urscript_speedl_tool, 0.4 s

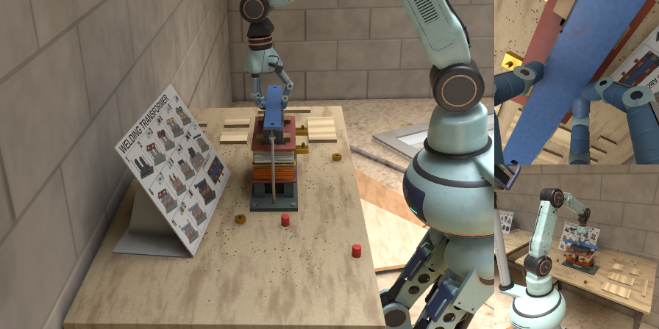R 28 578 1570, 7 100 -7, -100 7 6, 24, tips 0 -41 146, 6 8 142, -4 8 141. Base. Camera 802, -2 43 90, 100 4 0

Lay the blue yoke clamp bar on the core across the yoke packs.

speedl(in_tool([-0.001, 0.001, 0.008, 0.00, 0.00, 0.00]), a=5)
rq_move(239)
set_thumb([0.000, 0.000, 0.000])
set_index([0.000, 0.000, 0.000])
set_middle([0.000, 0.000, 0.000])
set_base([0.000, 0.000, 0.000])
